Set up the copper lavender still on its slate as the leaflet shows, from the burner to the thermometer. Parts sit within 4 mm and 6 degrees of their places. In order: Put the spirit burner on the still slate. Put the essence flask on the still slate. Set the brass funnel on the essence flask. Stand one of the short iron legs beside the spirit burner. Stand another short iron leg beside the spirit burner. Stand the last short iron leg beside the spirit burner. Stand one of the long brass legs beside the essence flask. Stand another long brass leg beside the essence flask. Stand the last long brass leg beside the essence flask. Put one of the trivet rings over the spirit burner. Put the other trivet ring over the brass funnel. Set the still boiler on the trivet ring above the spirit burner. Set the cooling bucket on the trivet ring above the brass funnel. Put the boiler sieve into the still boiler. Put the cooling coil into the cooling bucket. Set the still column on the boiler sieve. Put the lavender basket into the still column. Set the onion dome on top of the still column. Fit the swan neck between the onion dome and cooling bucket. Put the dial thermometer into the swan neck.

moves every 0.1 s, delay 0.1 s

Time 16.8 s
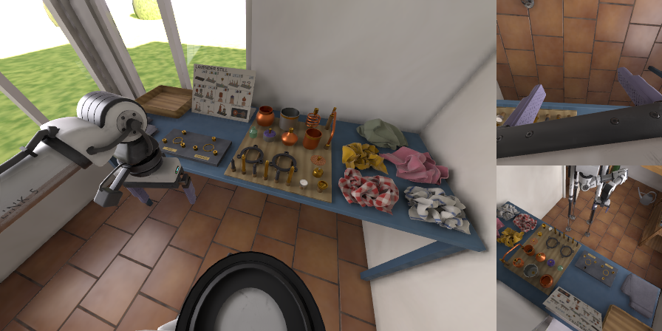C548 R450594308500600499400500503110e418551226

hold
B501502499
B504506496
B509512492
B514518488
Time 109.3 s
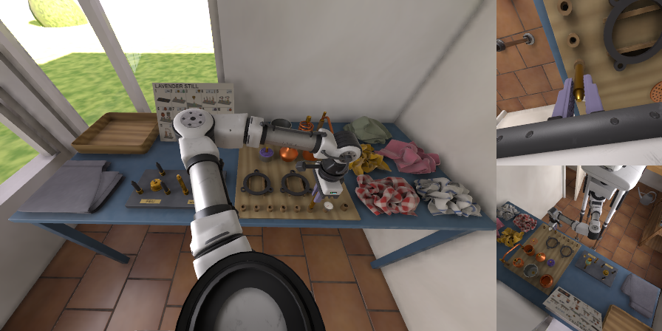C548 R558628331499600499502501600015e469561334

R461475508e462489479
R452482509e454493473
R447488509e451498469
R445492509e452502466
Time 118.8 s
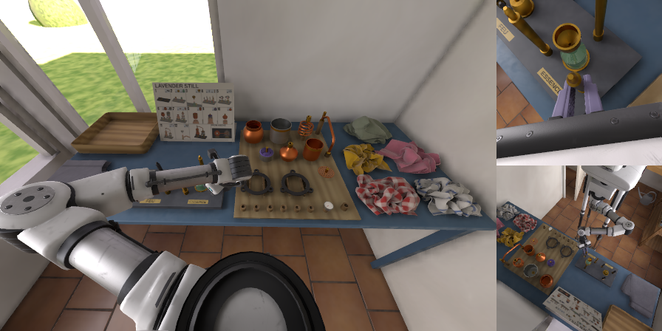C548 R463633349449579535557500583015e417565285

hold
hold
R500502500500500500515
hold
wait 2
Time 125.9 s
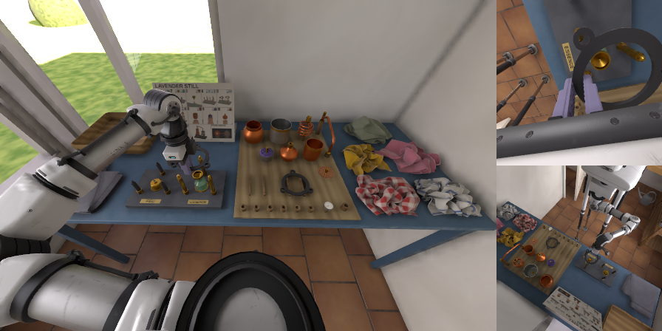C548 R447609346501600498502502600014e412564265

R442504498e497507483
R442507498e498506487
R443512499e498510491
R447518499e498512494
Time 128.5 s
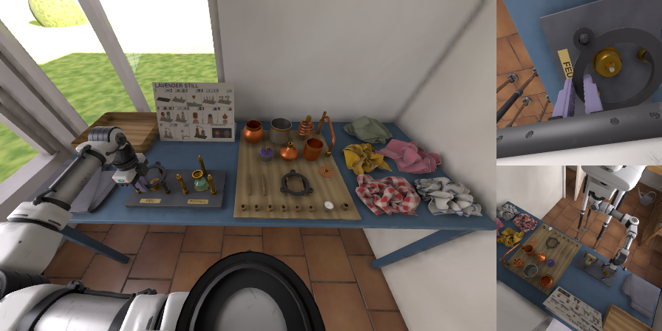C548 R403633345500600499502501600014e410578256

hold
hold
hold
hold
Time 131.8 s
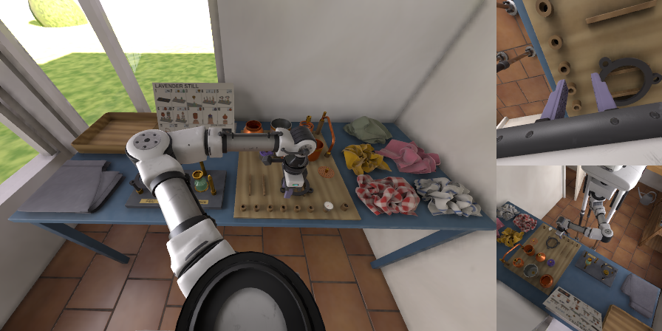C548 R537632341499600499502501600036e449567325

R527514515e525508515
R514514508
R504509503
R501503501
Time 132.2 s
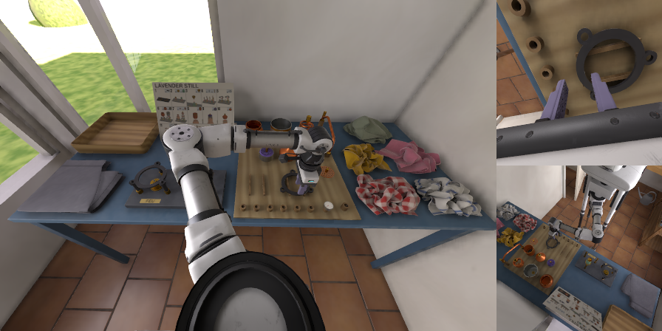C548 R549637347499600499502501600036e461570332

hold
hold
R500506500
R500513500
R500520500
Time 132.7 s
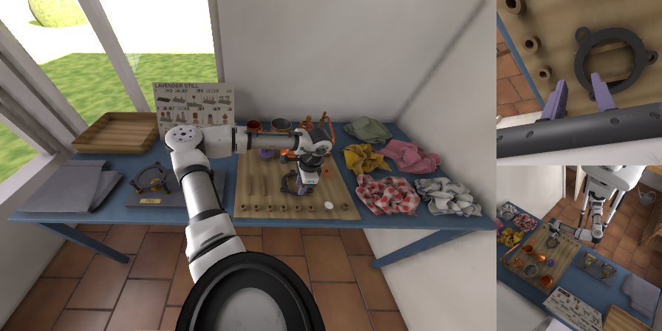C548 R549639347499600499502501600036e461571332

R500523500
R500520500
R500515500
R500508500
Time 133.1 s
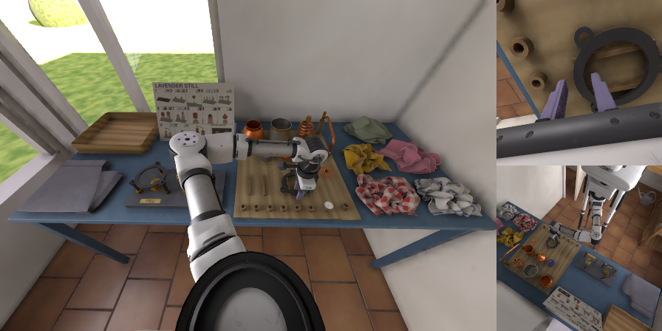C548 R550647347499600499502501600036e462576333

hold
hold
R500500500500500500464
hold
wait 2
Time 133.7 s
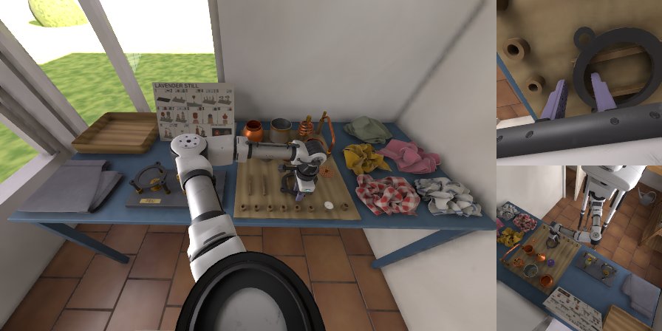C548 R550649347499600499502501600036e462577333

hold
hold
hold
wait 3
R499492500e498491499
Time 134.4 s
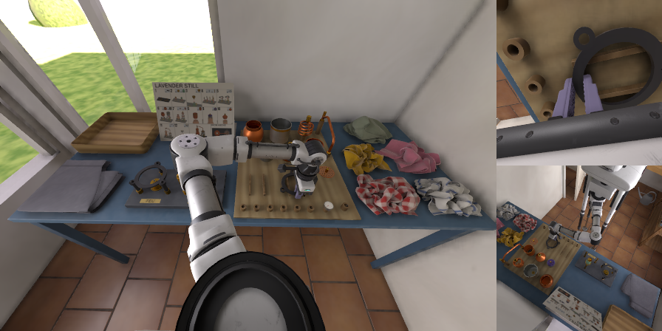C548 R550649347499600499502501600014e462577333

R496483500
R486473500
R475469500501500500500
R463469499
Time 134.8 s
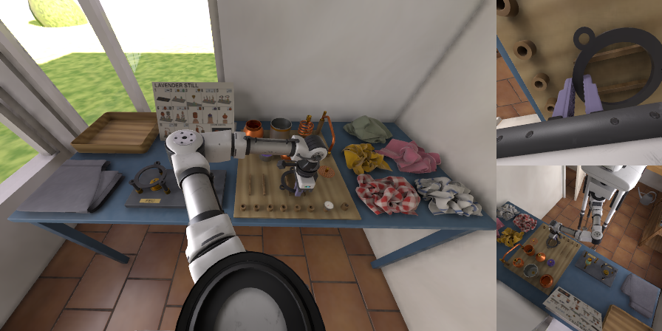C548 R547643347499600499502501600014e459573332

R456471498e460484473
R451474499e460485469
R450475499e461487466
R449478498e463489463
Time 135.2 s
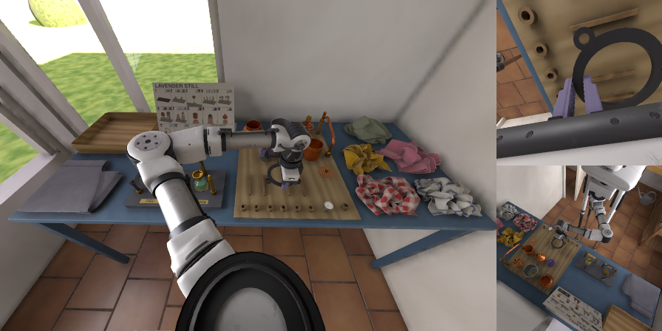C548 R530632346500600500502500600014e444567321

R449479498e465491461
R448479498e467493459
R449480498e471494459
R448481498e474495458
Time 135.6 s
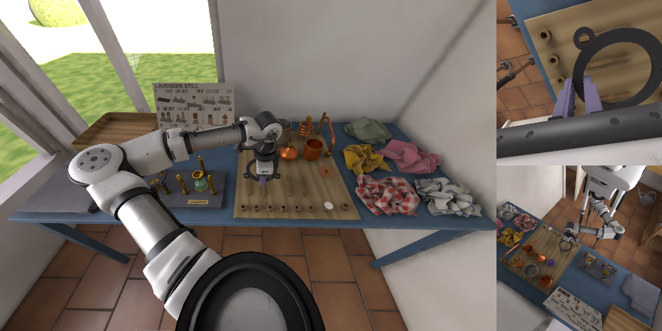C548 R509623346500600499502501600014e429564305

R448482499e477498459
R448483499e479500459
R448484498e483500461
R447485498e485500461
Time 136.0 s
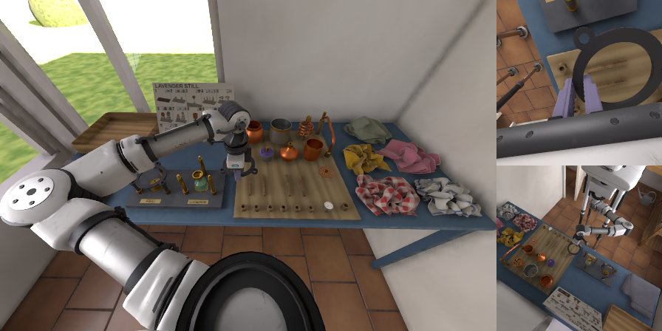C548 R488616345500600499502501600014e419563288

R446487499e487501462
R445490498e491502467
R447494498e492504469
R453503499e494507475
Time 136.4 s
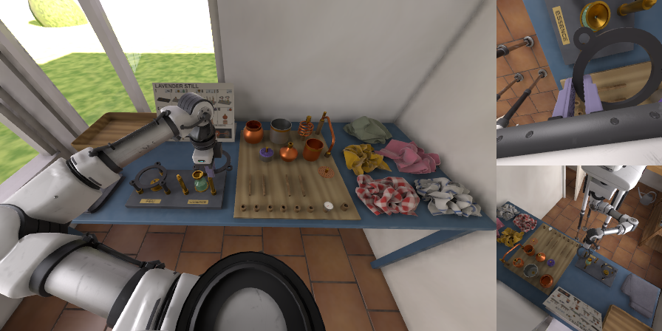C548 R466611344500600499502501600014e413564273

R462511499e495510480
R477516499e497510488
R490515500
R499509501
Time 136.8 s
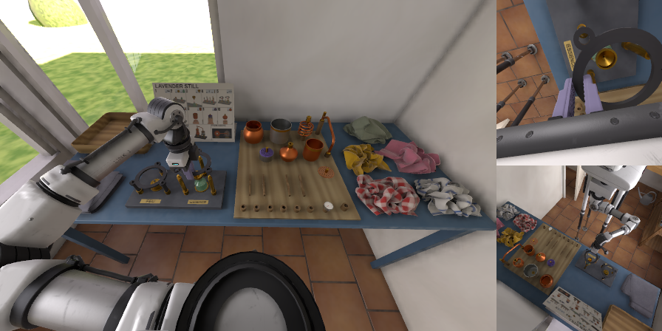C548 R450614344500600499502501600014e411568264

R501503500500500500500
hold
hold
R500504500
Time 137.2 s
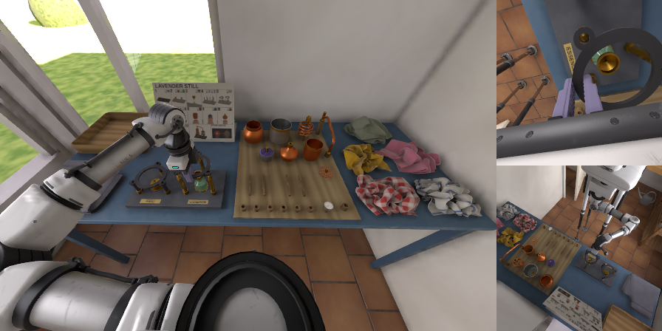C548 R450617344500600498502502600014e411569264

R500509500
R500510500
R500508501
R500507500
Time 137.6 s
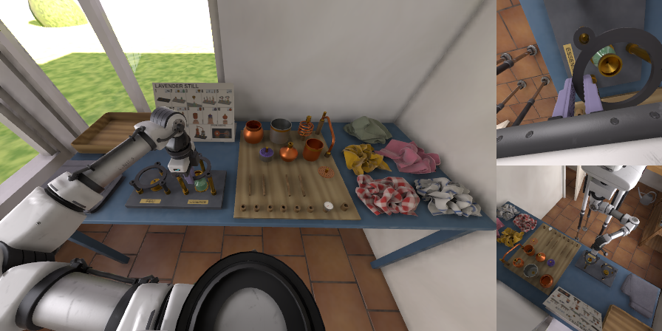C548 R450620344500600498502502600014e411571264

R500507500
R500507500
R500506500
R501504500
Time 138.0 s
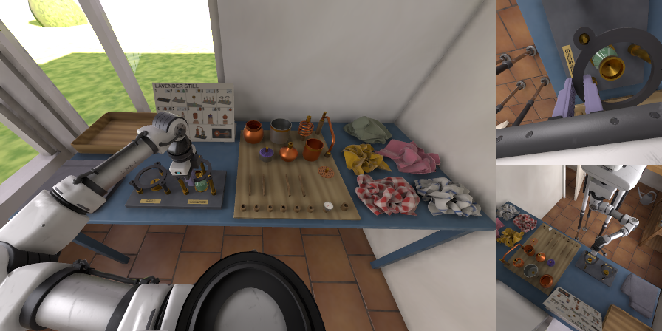C548 R450623344500600498502502600014e411573264

hold
hold
hold
R500502500499500500514
hold
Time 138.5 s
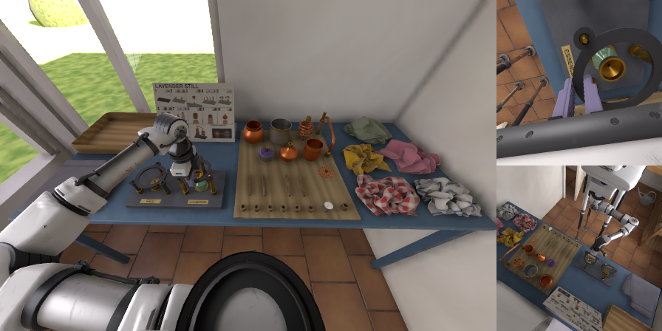C548 R450624344500600499502501600014e411573264

hold
hold
hold
hold
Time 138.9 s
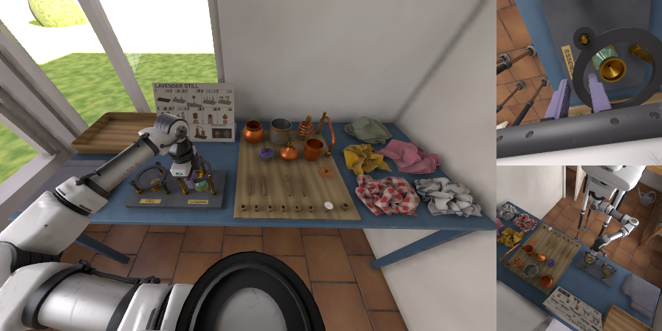C548 R450624344500600498502502600028e411573264

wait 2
R500498500e500494499
R500493500e500489499
R500485500e500483499
R500477500e500481500
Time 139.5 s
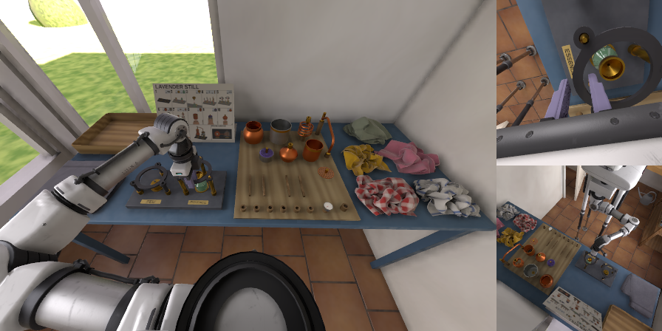C548 R450624344500600498502502600028e411573264

R500476500e500479500
R500478500e500480500
R500482500e500482500
R500483500e500483500
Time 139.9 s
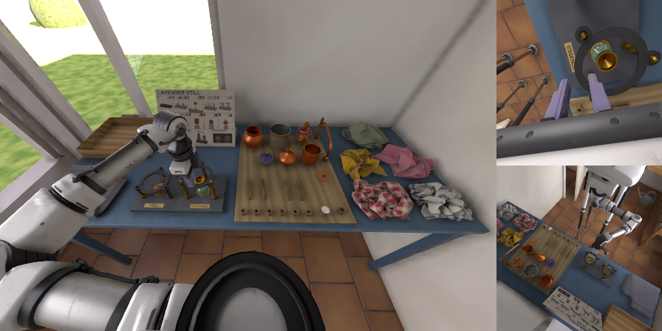C548 R450622344500600498502502600028e411572264

R500483500e500483500
R500484500e500483500
R500483500e500483500
R500483500e500483500
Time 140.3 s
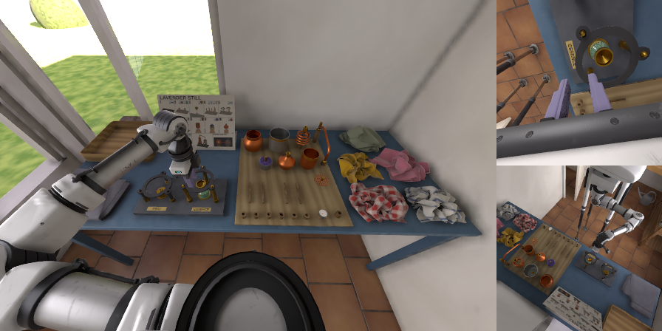C548 R450622344500600498502502600028e411572264

R500483500e499483499
R500488500e499483499
Re500490500
hold
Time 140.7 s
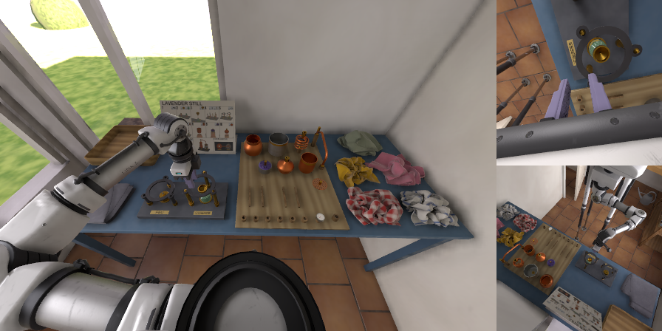C548 R450624344500600498502502600028e411573264

hold
hold
hold
B501499501
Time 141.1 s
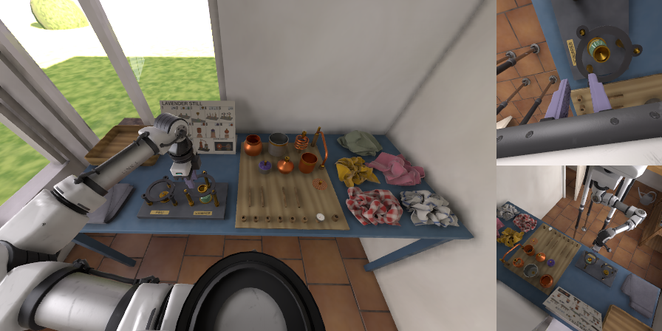C548 R450624344500600498502502600028e411572264

B507494506
B516486515
B526478525
B535471533
